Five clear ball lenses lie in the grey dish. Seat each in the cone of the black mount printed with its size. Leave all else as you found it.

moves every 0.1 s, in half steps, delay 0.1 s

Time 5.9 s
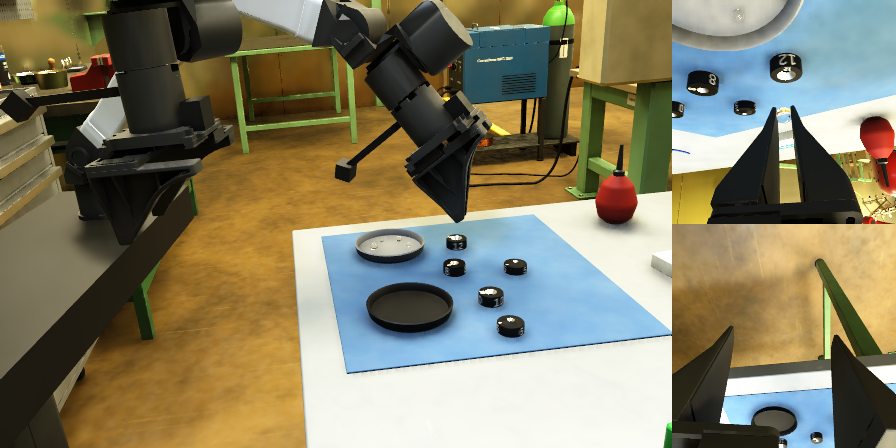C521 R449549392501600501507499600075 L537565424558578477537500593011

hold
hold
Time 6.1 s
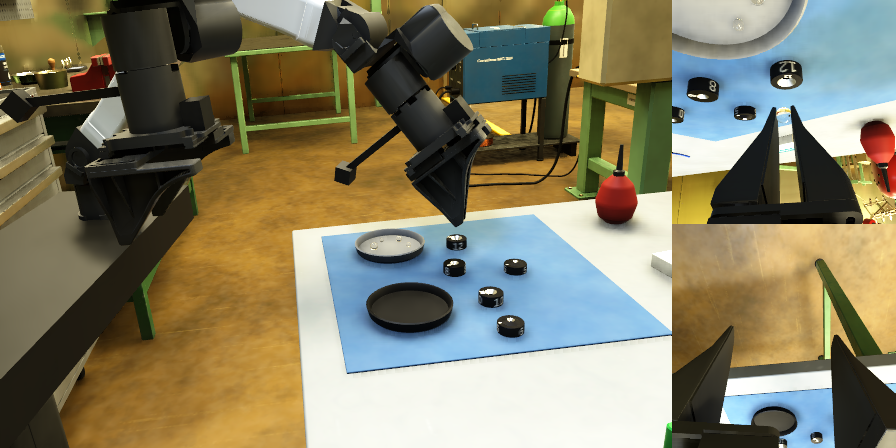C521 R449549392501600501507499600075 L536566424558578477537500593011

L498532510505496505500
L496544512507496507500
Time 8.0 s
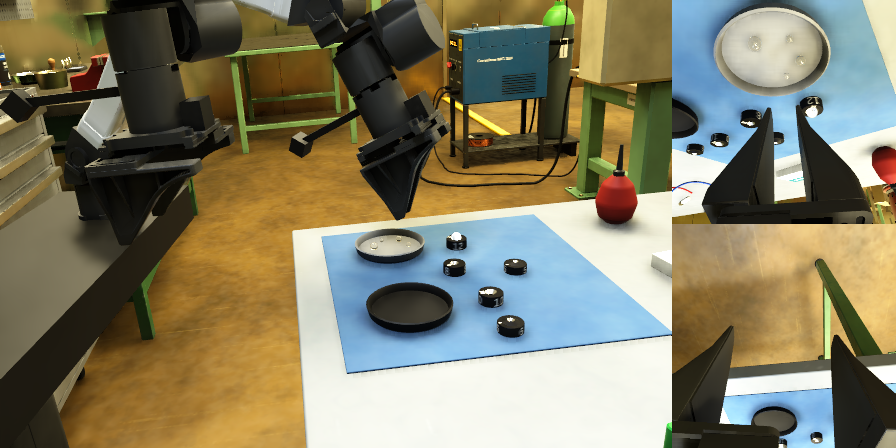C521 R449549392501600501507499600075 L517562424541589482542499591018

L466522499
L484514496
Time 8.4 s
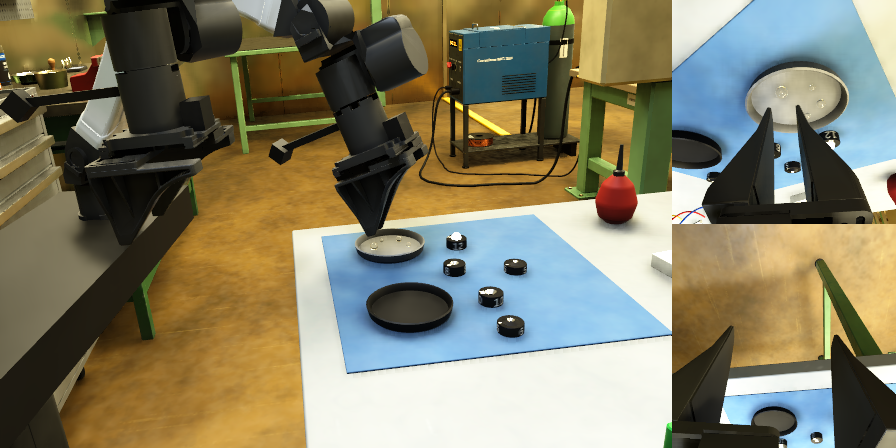C521 R449549392501600501507499600075 L509568424534592484544500590018

hold
L499510494500502502500
L499530496499500504500
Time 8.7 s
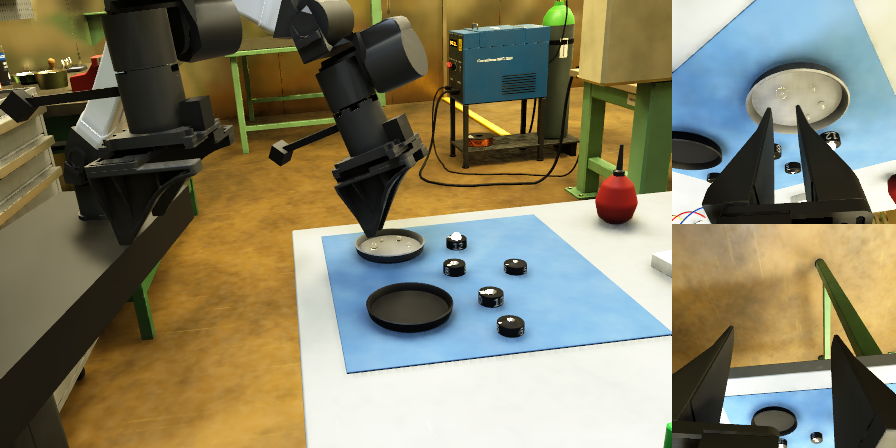C521 R449549392501600501507499600075 L510568424534592483544500590018

L497540495501500506500
L495540495501502506500
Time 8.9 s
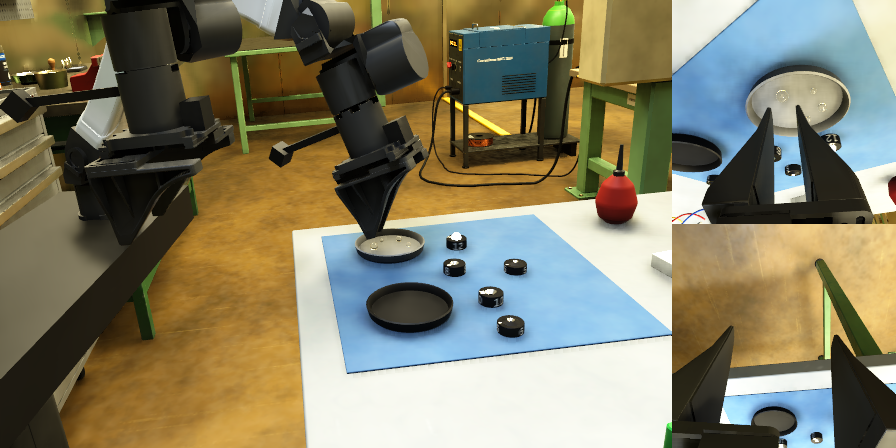C521 R449549392501600501507499600075 L510569424534593484544500590018

L494534499
L494526497501502504500
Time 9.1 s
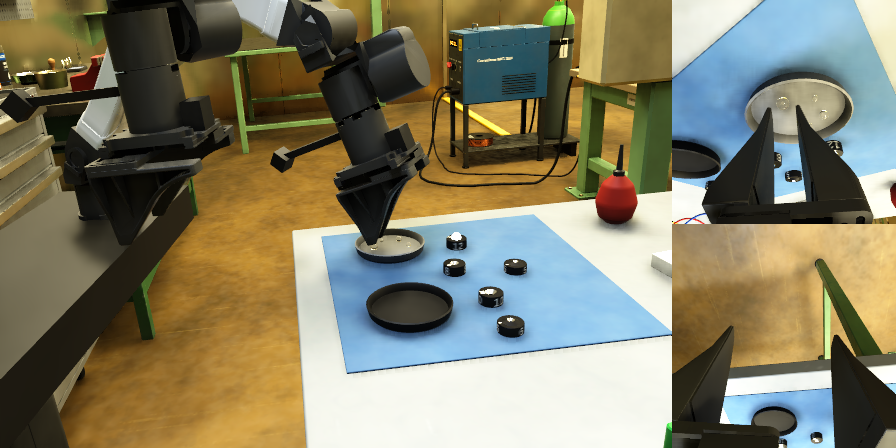C521 R449549392501600501507499600075 L510571424533593484544500590018

hold
hold
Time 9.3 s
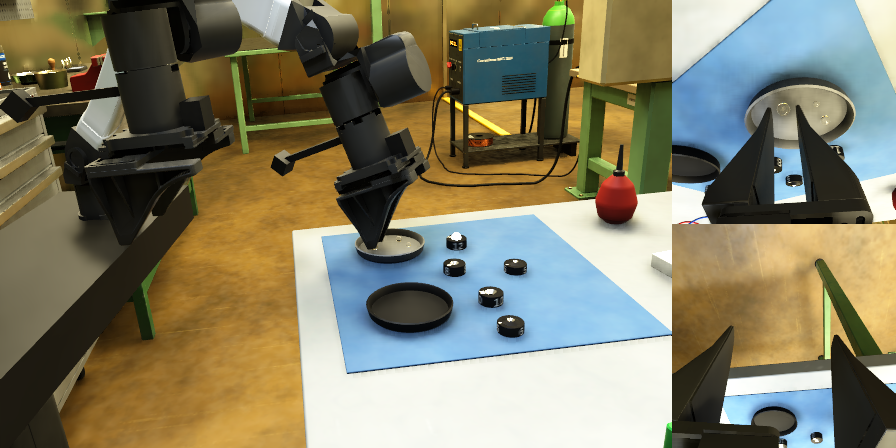C521 R449549392501600501507499600075 L509572424533593484544500590018

L496516497499500504497
L496516497499500504496
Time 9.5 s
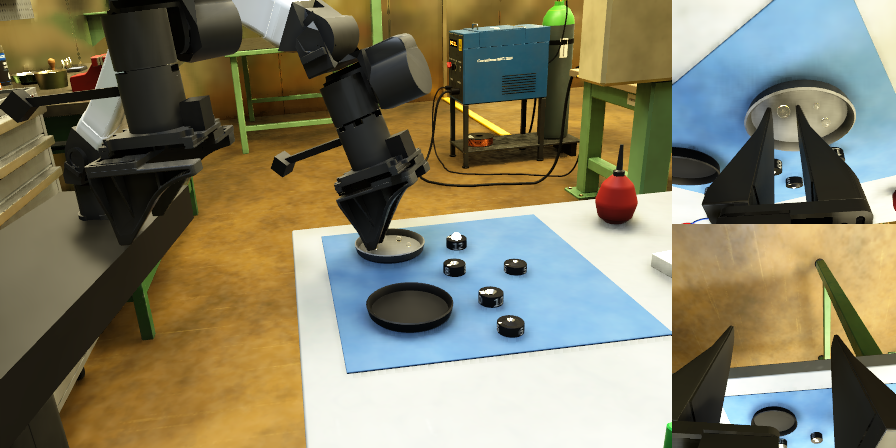C521 R449549392501600501507499600075 L509572424532593484544500590018

hold
L497514495502502502497
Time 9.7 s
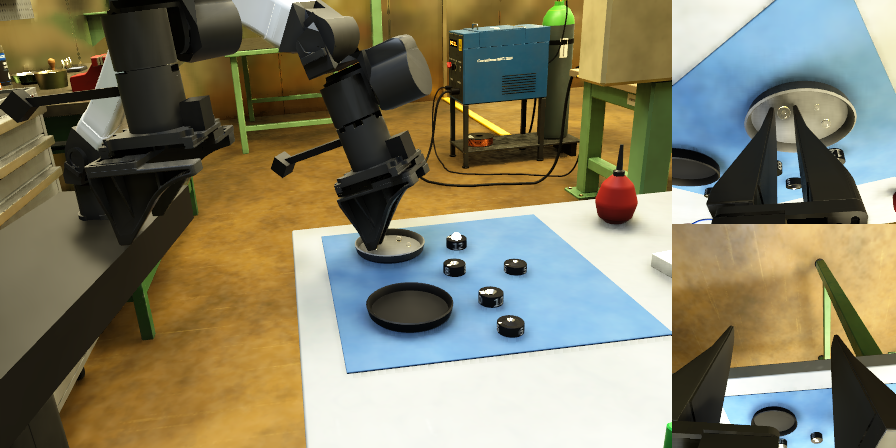C521 R449549392501600501507499600075 L509573424532593484544500590014

hold
L498514498500500502497
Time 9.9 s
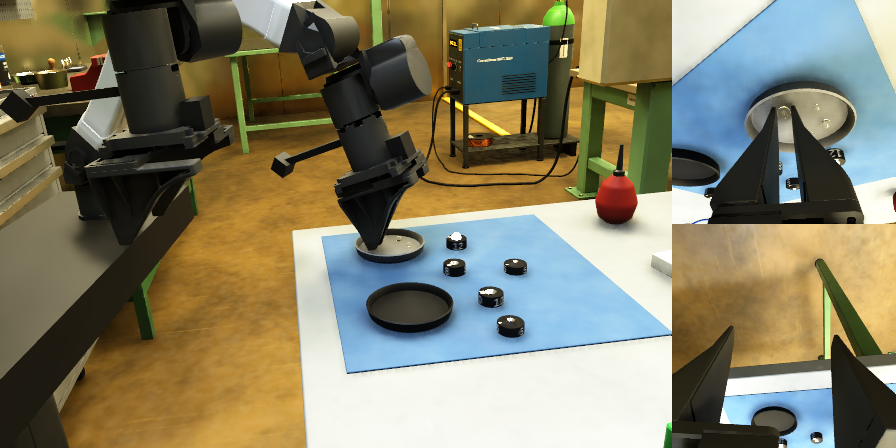C521 R449549392501600501507499600075 L509573424532593485544500590011

L498512498
hold
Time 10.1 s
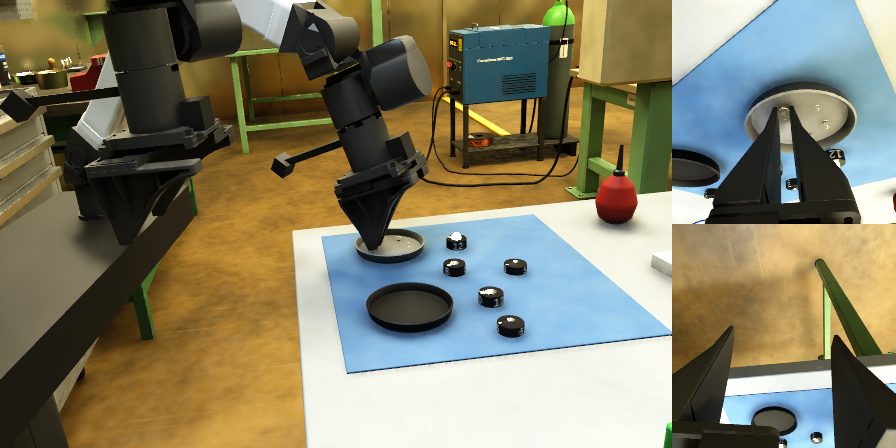C521 R449549392501600501507499600075 L509573424532593485544500590009

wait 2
L501484494498502500496
L508458485497502495500
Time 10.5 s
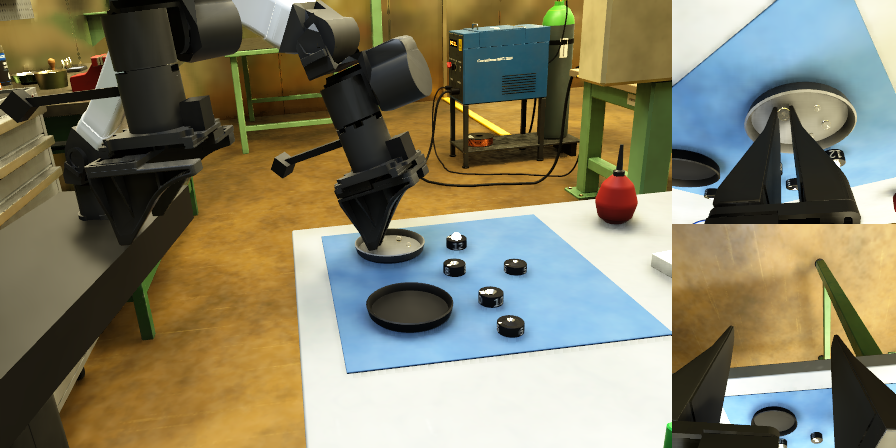C521 R449549392501600501507499600075 L509573424532593485544500590009

L530450460492504489500
L555454432485506477509
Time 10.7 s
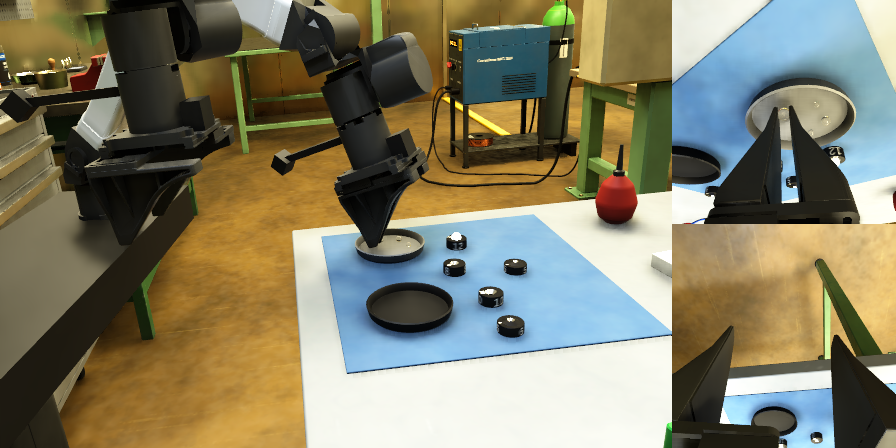C521 R449549392501600501507499600075 L510571424532593484544500590008

L564466415482508473500
L562482410482508473500
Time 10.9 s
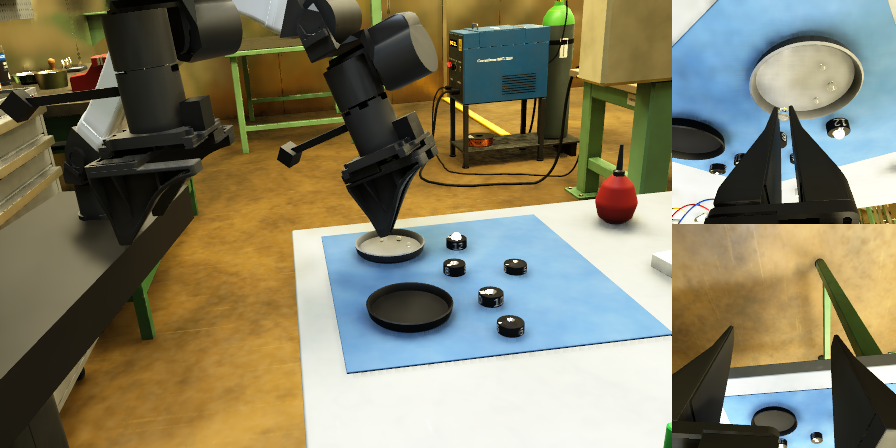C521 R449549392501600501507499600075 L514566418538590480546500589009

L560496410484508475509
L560506412486508476500
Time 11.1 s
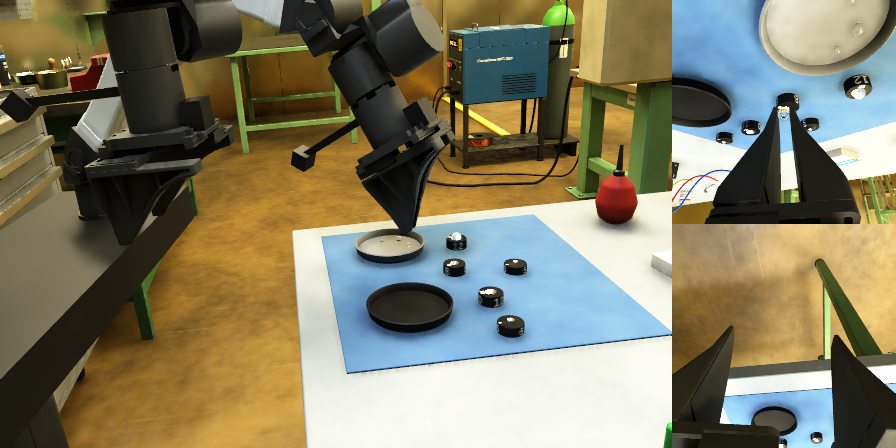C521 R449549392501600501507499600075 L521563410546585474548501588009

L558510414486510476500
L557510416486510474500
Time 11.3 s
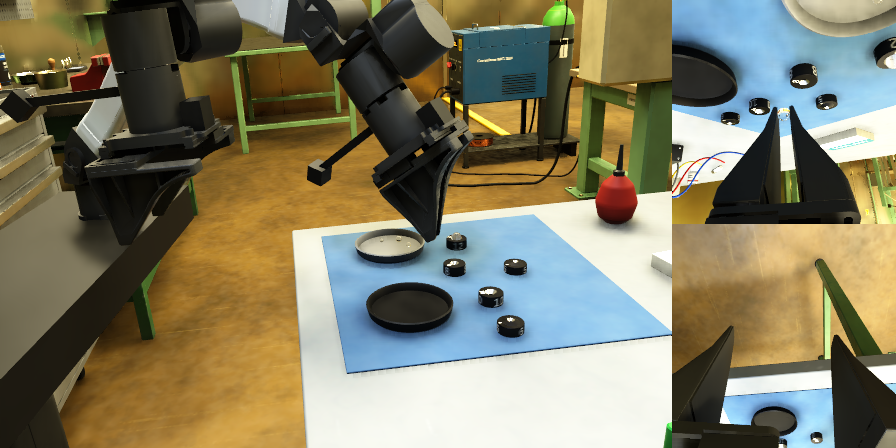C521 R449549392501600501507499600075 L526563403552579469551501586009

L549514429488508476500
L539518443489506480500
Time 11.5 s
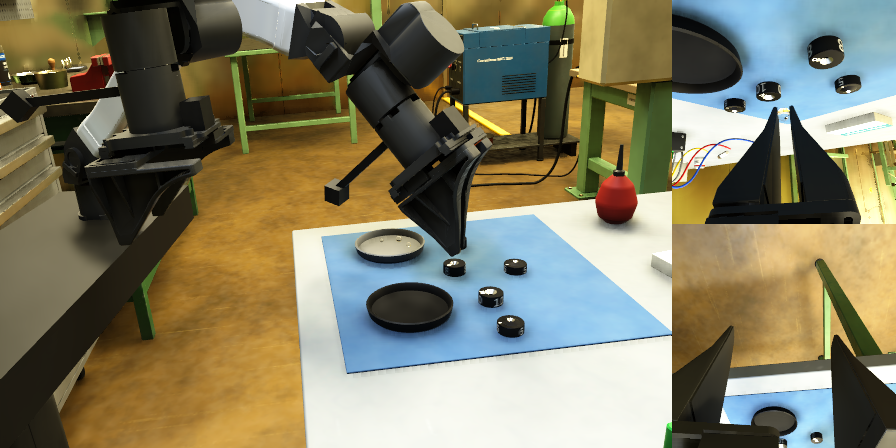C521 R449549392501600501507499600075 L531564395558573464553500585009

L524524463
L516524478497502493500
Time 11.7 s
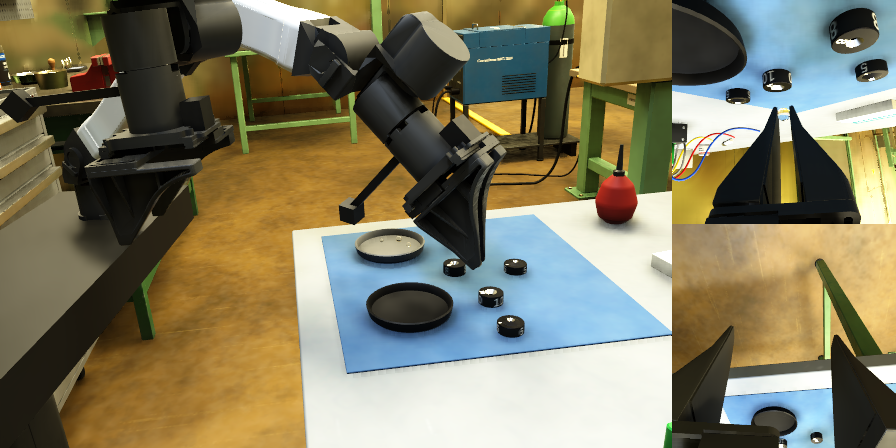C521 R449549392501600501507499600075 L535565390561568460555500584009

L508518487
hold
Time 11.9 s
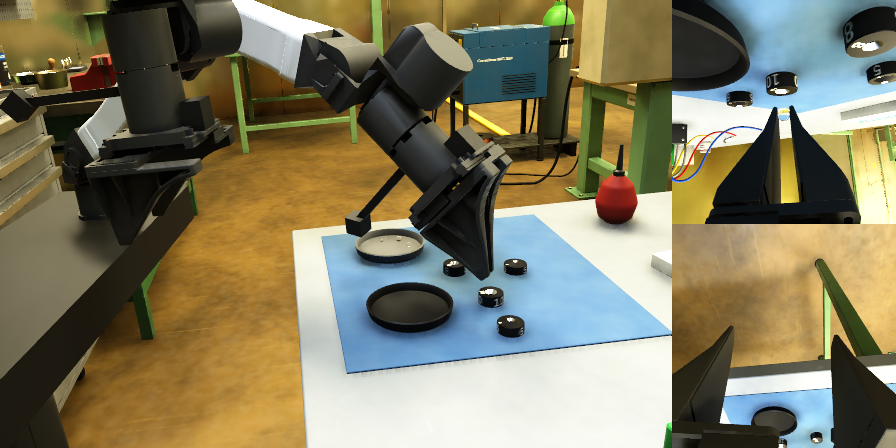C521 R449549392501600501507499600075 L536567388562567459555500584009

L503510494
hold
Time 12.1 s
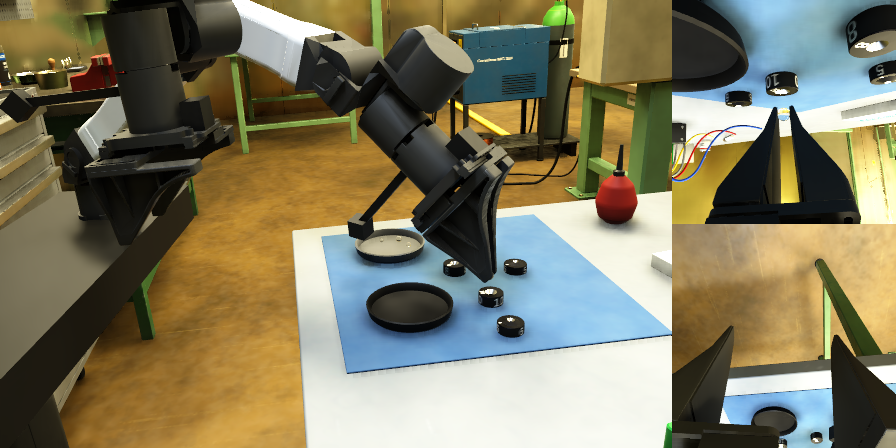C521 R449549392501600501507499600075 L537567388563566458555500583009

L501514494
L503522496
L503530496500500500500
L501534496502500502500
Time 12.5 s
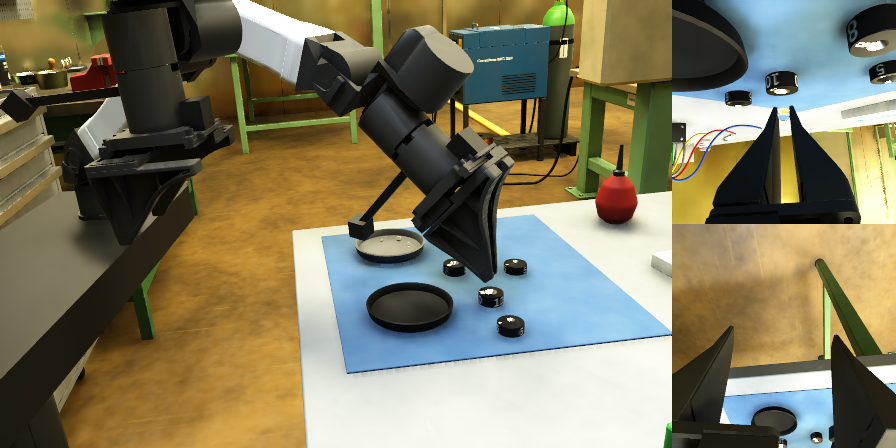C521 R449549392501600501507499600075 L537567388563565458555500584009

L498536500
L498532500
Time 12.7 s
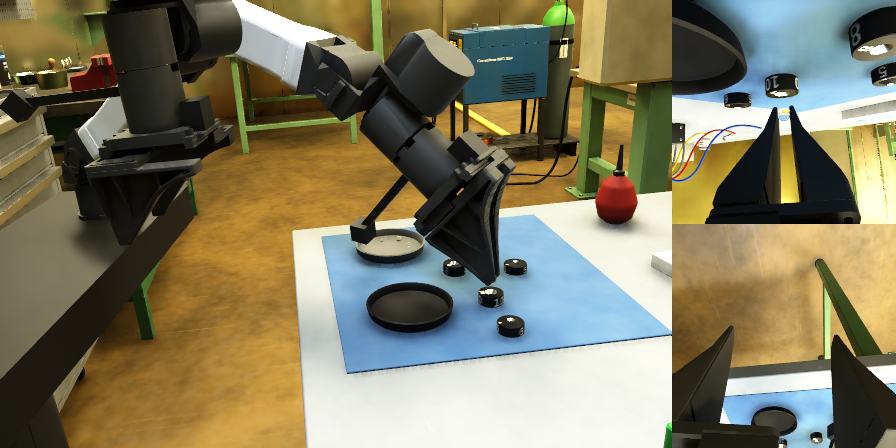C521 R449549392501600501507499600075 L537568387563565458555500584009

hold
L500522498502500502500
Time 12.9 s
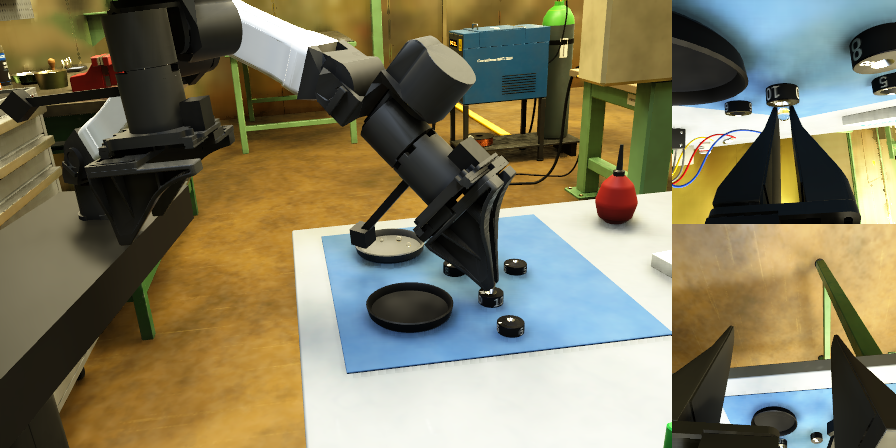C521 R449549392501600501507499600075 L537569388563566458555500584009

hold
hold
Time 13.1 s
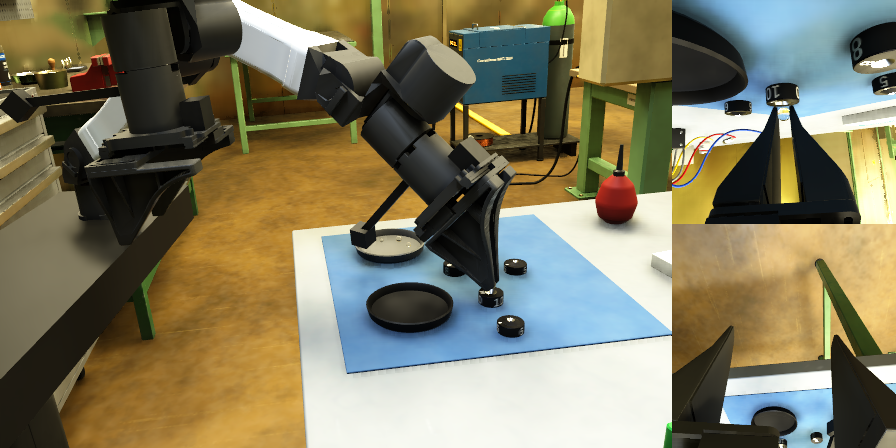C521 R449549392501600501507499600075 L537569387563566458555500584009

L500518500502500502510
L498518500502500502503
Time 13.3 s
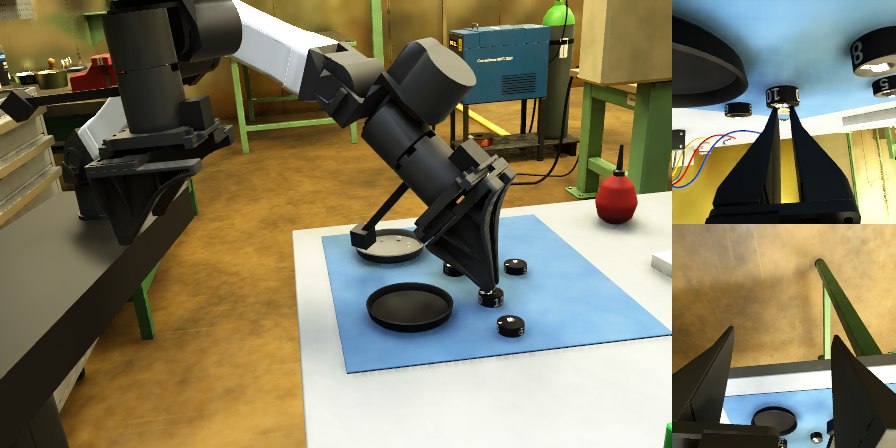C521 R449549392501600501507499600075 L537570388563566458555500584009

L496512497502500502497
L499480504500500500500
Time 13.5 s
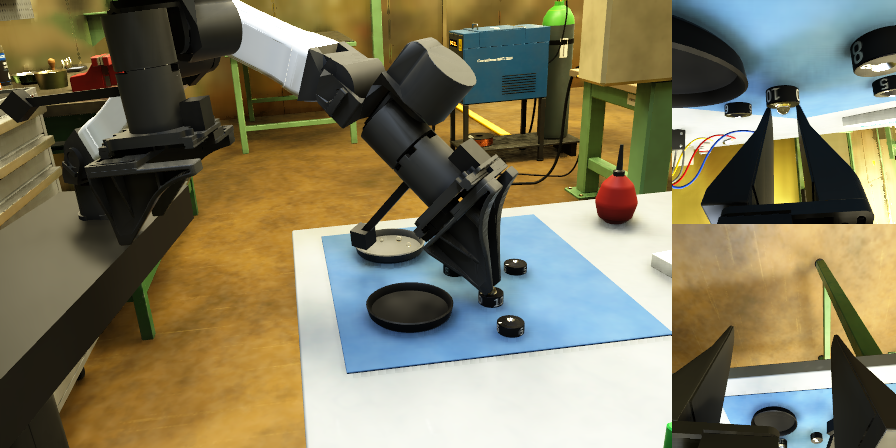C521 R449549392501600501507499600075 L537569387563566458555500584013

L494446513500498502500
L476440541505494509500
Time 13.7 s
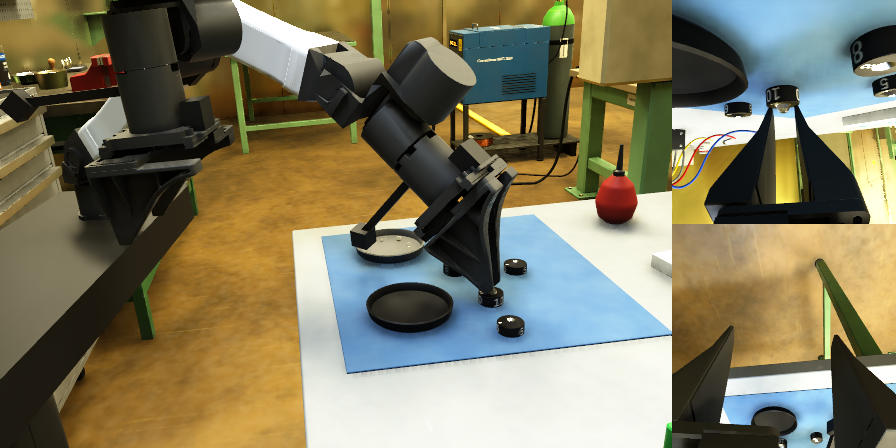C521 R449549392501600501507499600075 L538569388563566459555500584016

L465444569508490515500
L464448590507486517500
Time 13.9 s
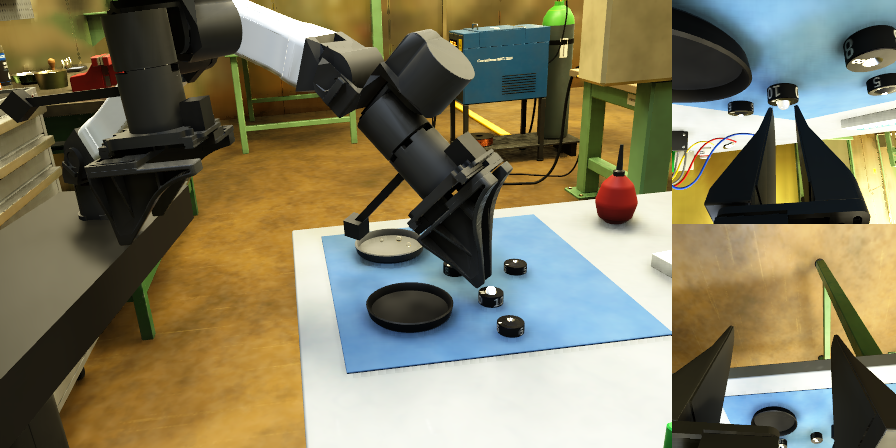C521 R449549392501600501507499600075 L535567391560570461554501584016

L465456596508486515500
L463472597509486518500
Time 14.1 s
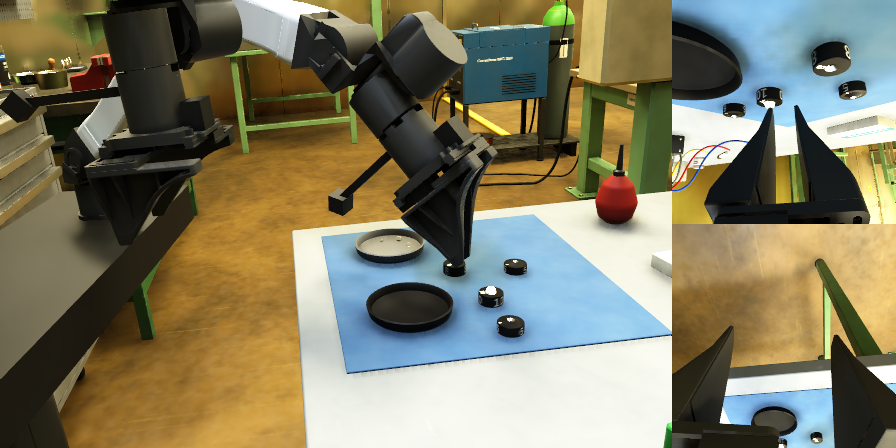C521 R449549392501600501507499600075 L531564399557575466551501586016

L456490599511486522500
L455502594513488522500
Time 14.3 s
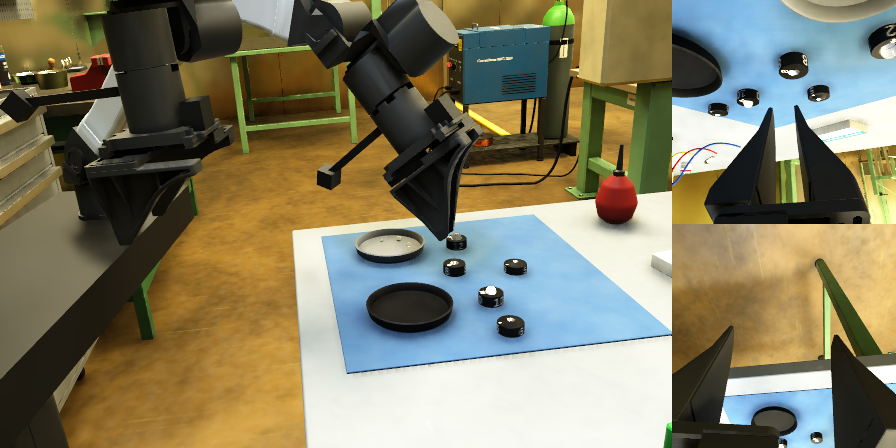C521 R449549392501600501507499600075 L528561408554579470547501588016

L454506590513488520500
L460506577509490518500
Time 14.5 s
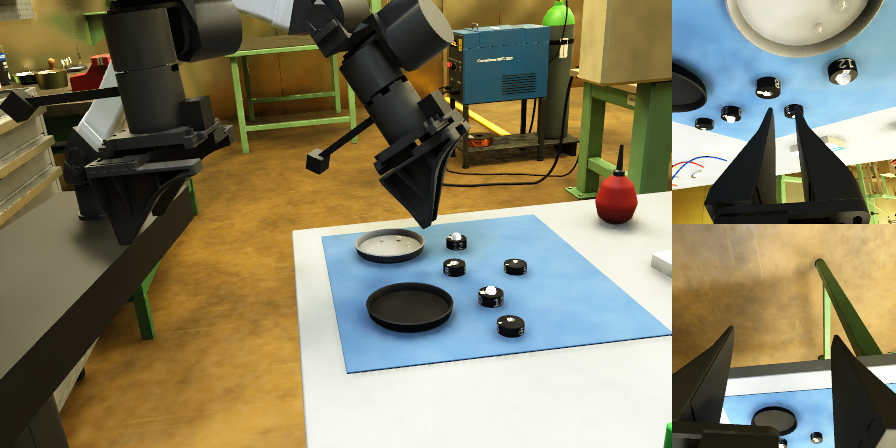C521 R449549392501600501507499600075 L525562417549583476543501590016

L470506562506494511500
L483508542505496505500
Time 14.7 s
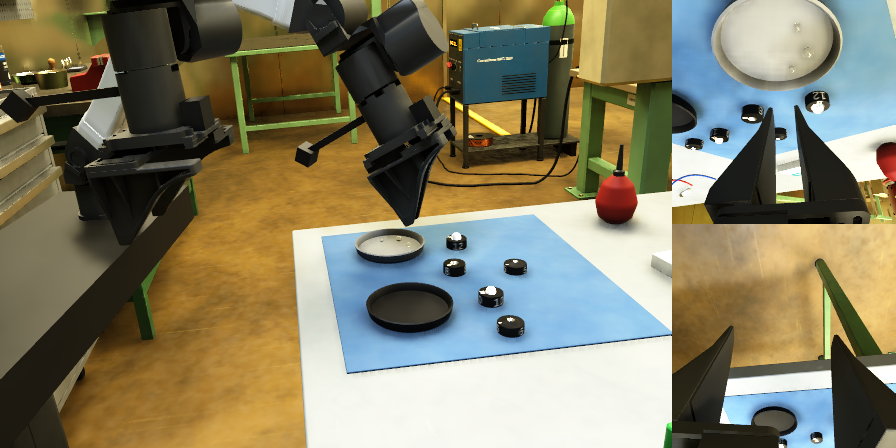C521 R449549392501600501507499600075 L521564424544587480540500592016

L492510523
hold
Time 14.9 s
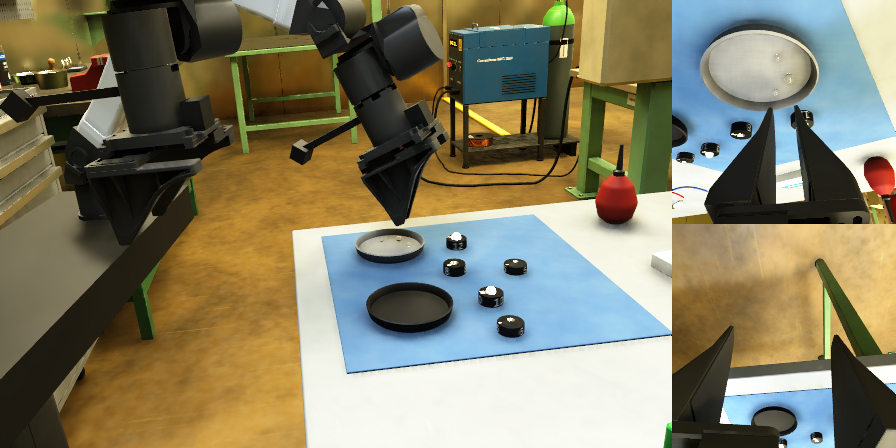C521 R449549392501600501507499600075 L519566428542589483538500592016

hold
L503490505
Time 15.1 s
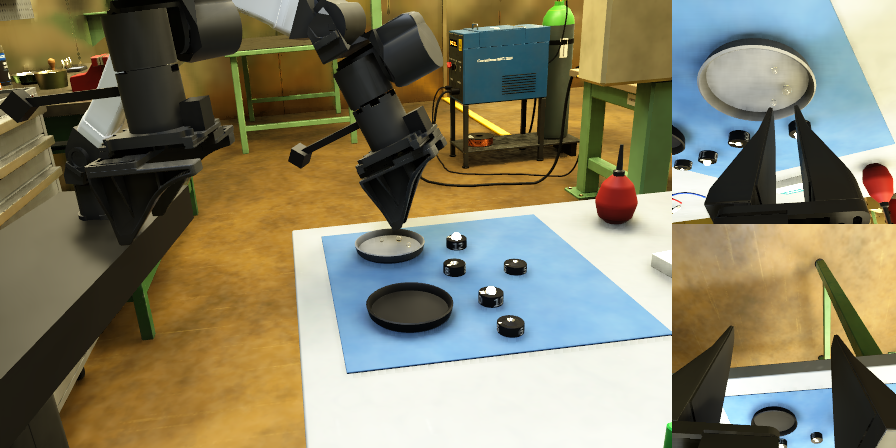C521 R449549392501600501507499600075 L518568429541590483538500592016

hold
L505492505
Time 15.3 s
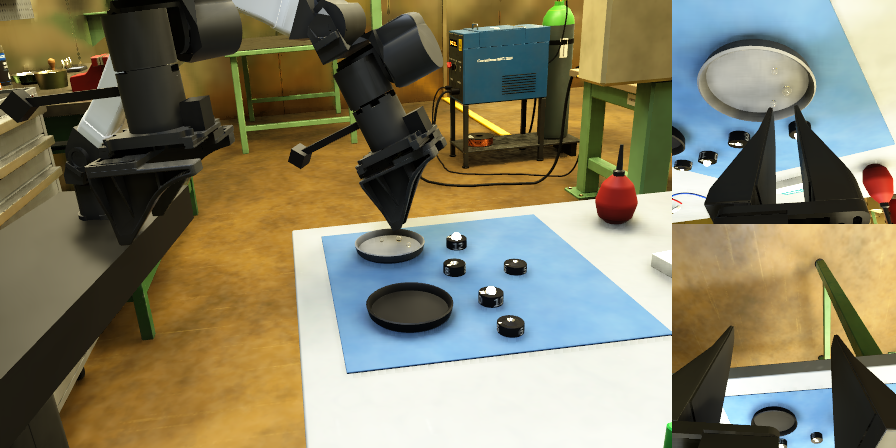C521 R449549392501600501507499600075 L518568429541590483538500592016

L505506507502498498500
L507524507506498501500
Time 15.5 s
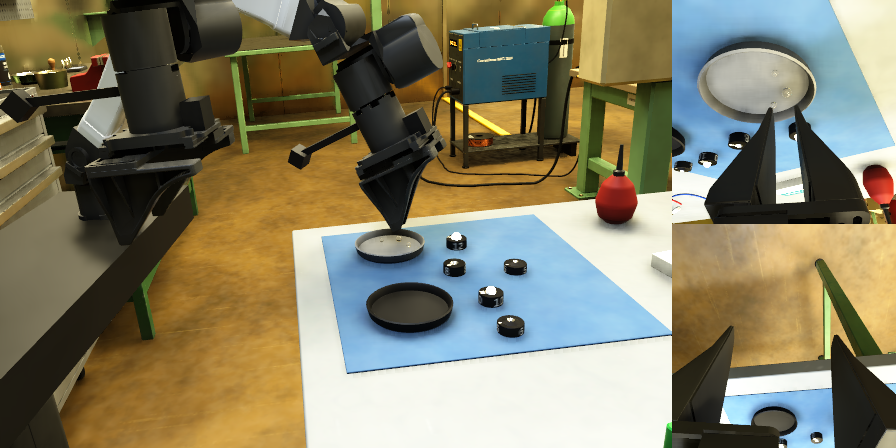C521 R449549392501600501507499600075 L518568429541590483538500592016

L505538507505498505500
L503544507505498507500
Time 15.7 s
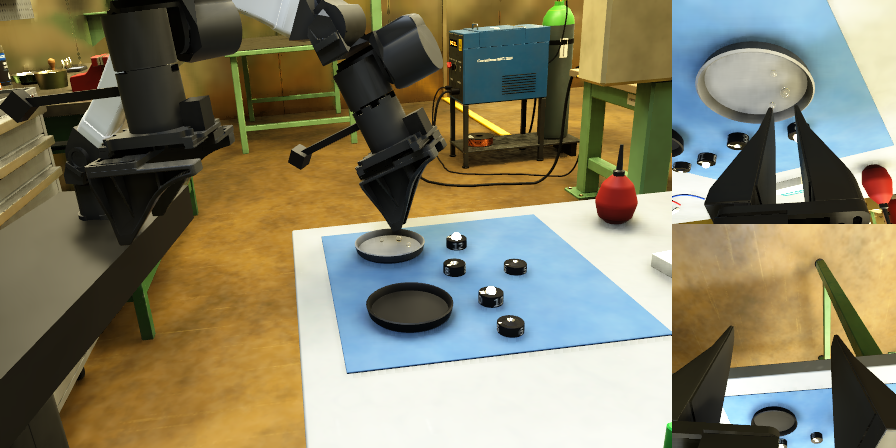C521 R449549392501600501507499600075 L518569429541590485538499593016

L504534503
hold
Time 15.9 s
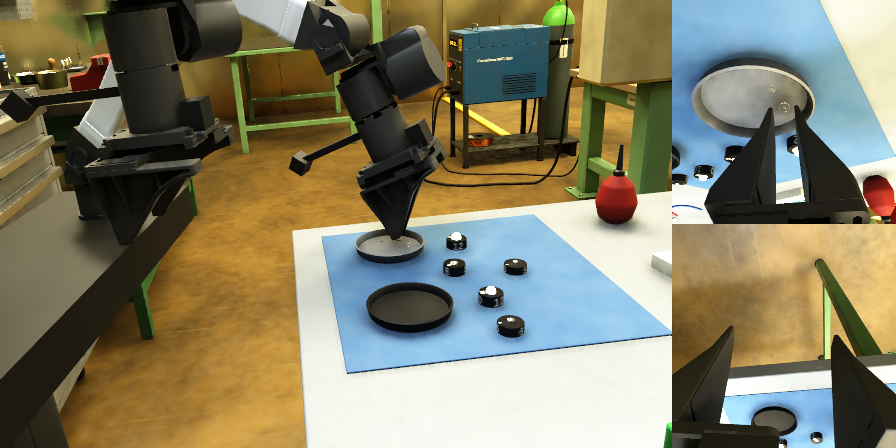C521 R449549392501600501507499600075 L517573430538591486538498593016

hold
L508514501502500500497
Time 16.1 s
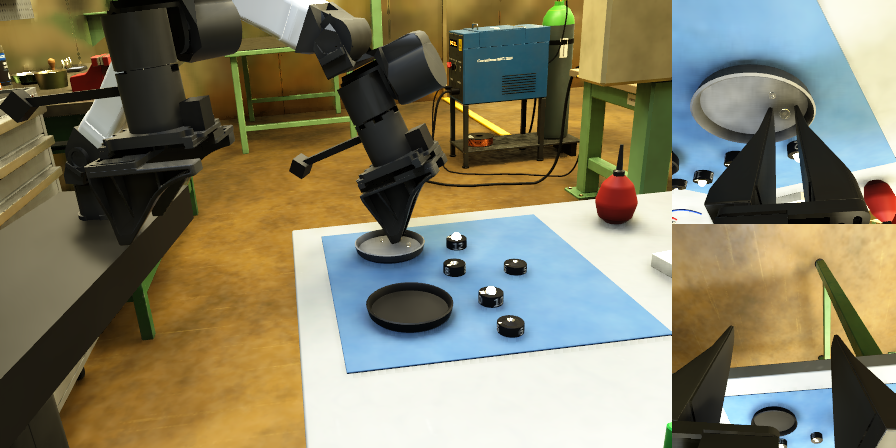C521 R449549392501600501507499600075 L517573430538591486538498593016

L508514501502500500496
L506516503
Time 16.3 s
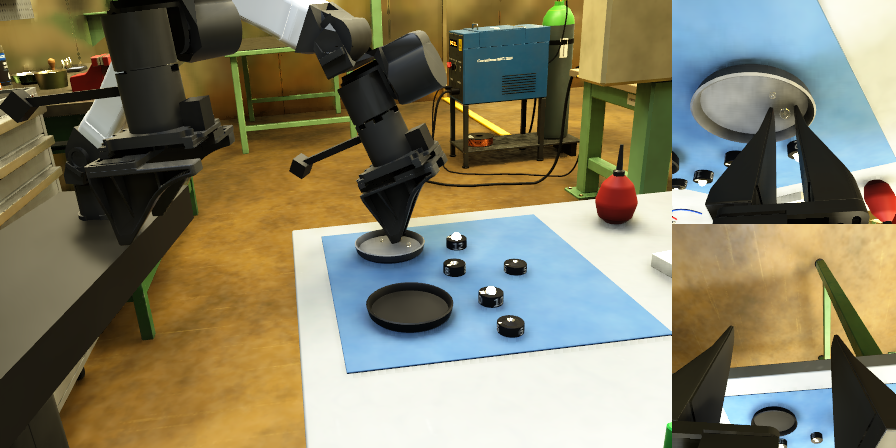C521 R449549392501600501507499600075 L518573430538591486538499593013

L506516503504498501497
L505516505
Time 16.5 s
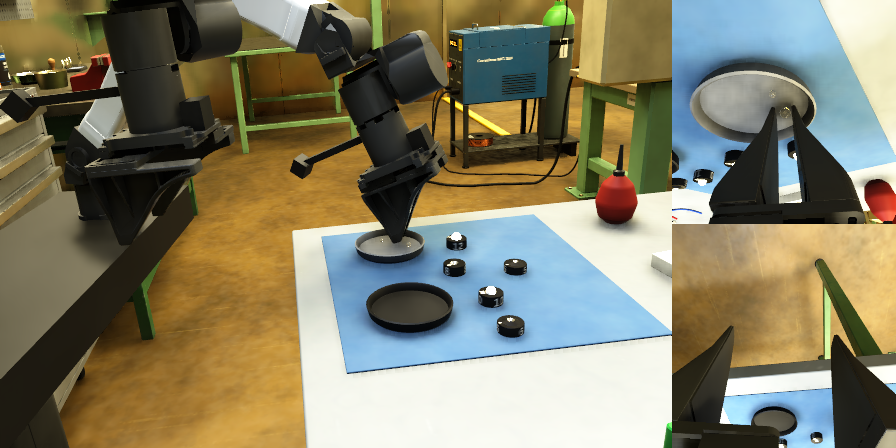C521 R449549392501600501507499600075 L518573430538591486538499593012

L505516507502498500497
hold
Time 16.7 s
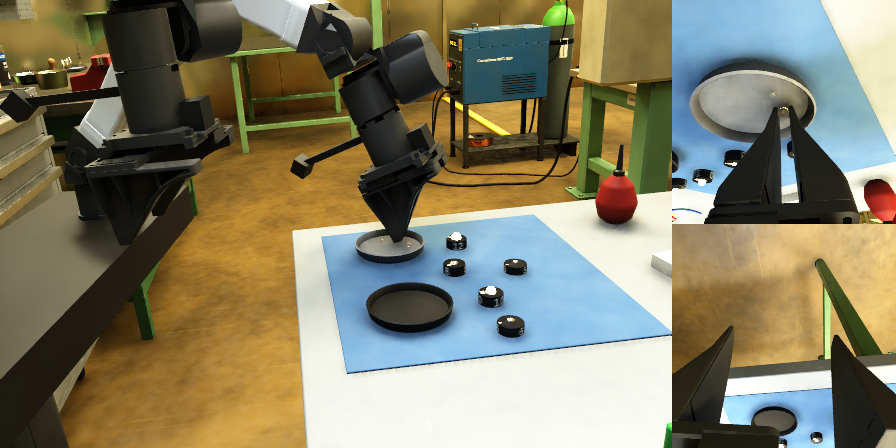C521 R449549392501600501507499600075 L518573430539591486537498593008

hold
hold
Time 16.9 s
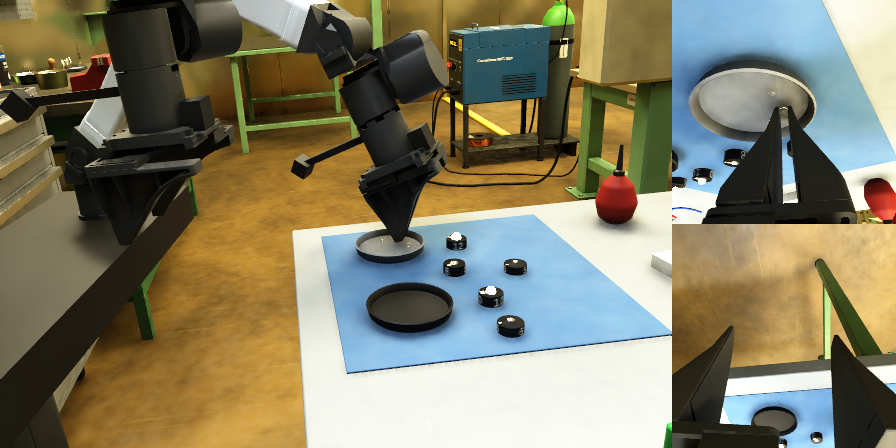C521 R449549392501600501507499600075 L518573430539591485538499593006

hold
L506480501502500498500
L511448492499502494500
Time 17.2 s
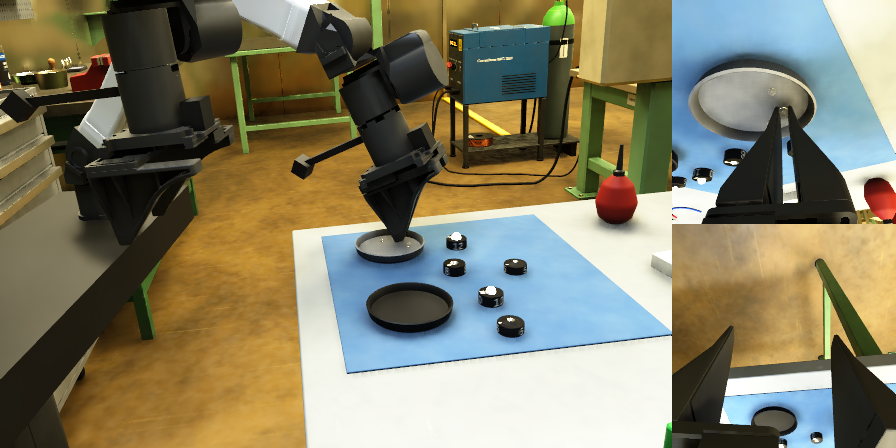C521 R449549392501600501507499600075 L518573429539591486538499593006

L530442464494504487500
L545454432487508478500
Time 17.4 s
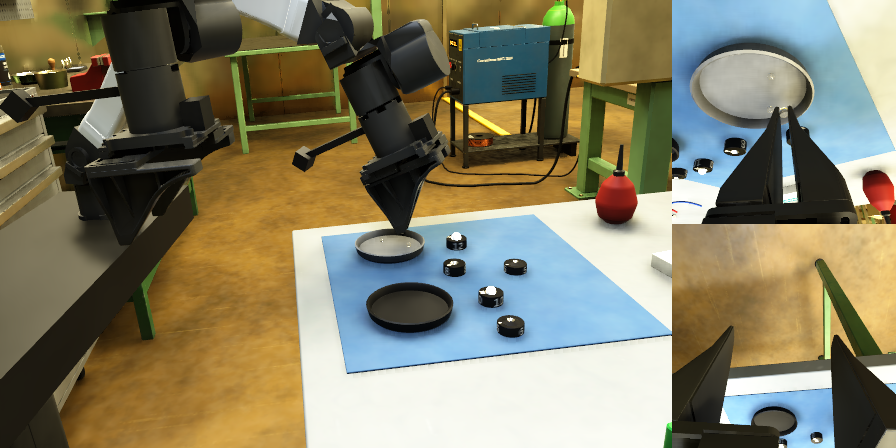C521 R449549392501600501507499600075 L519569428540590485538499592006

L550468411484512473500
L549488404484514473500
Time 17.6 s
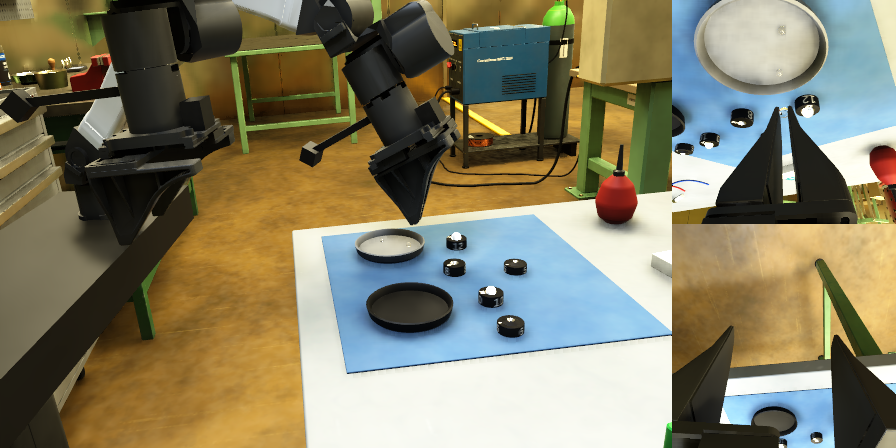C521 R449549393501600501507499600075 L524564422547586480541499591006

L539512417487514478500
L528530434490512484500
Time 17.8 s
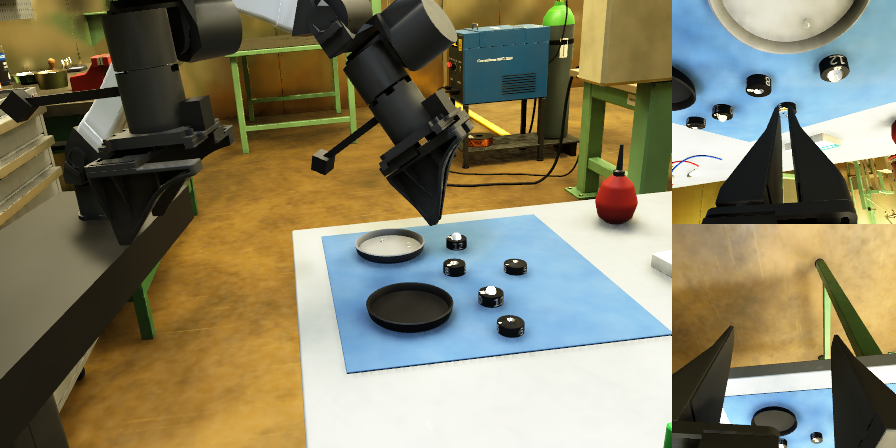C521 R449549392501600501507499600075 L528562413554580473545500589006

L517536458493508491500
L506534477
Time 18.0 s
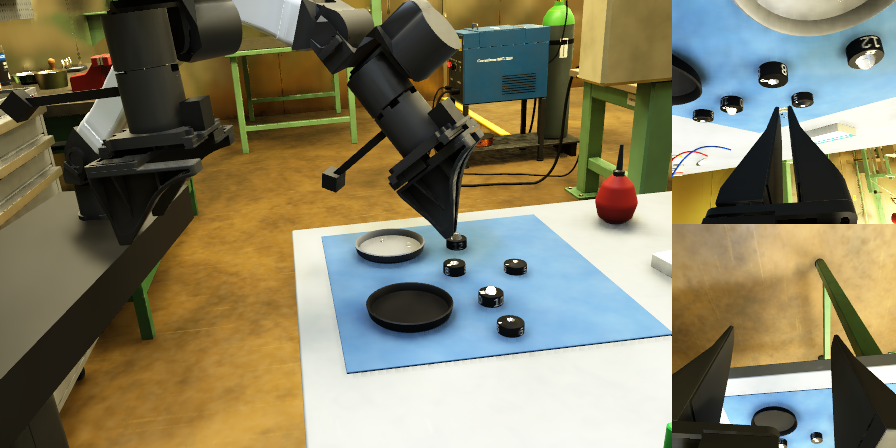C521 R449549392501600501507499600075 L531564408557576469547500588006

L498530488
hold
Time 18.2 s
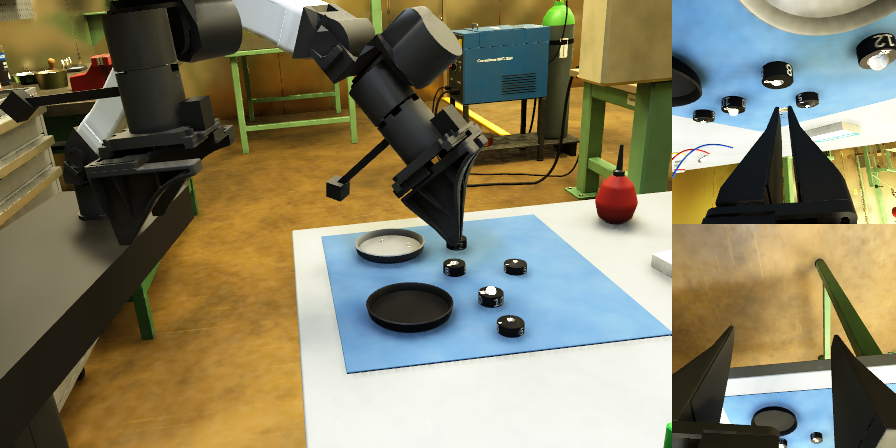C521 R449549392501600501507499600075 L532565407558575469547500588006

hold
hold
L495532493
